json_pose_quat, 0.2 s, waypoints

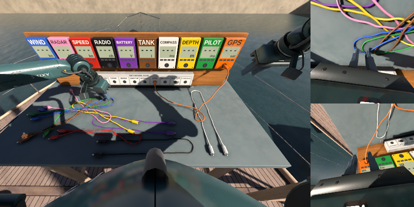R 503 -369 212, 50 0 -87, -1 100 0, 31. L 542 258 46, 26 -7 -96, 27 96 0, 20. Base. Head 0 46. Camera 110 0 441, 70 0 -72, 0 -100 0
{"right": {"position": [0.503, -0.369, 0.212], "rotation": [0.260, -0.004, 0.966, -0.001], "gripper": 0.031}, "left": {"position": [0.542, 0.258, 0.046], "rotation": [0.132, 0.135, 0.982, -0.018], "gripper": 0.020}, "base": [0.000, 0.000, 0.000], "head": [0.000, 0.801]}

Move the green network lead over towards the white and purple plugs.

{"left": {"position": [0.542, 0.259, 0.013], "rotation": [0.132, 0.152, 0.979, -0.020]}, "base": [0.000, 0.000, 0.001]}
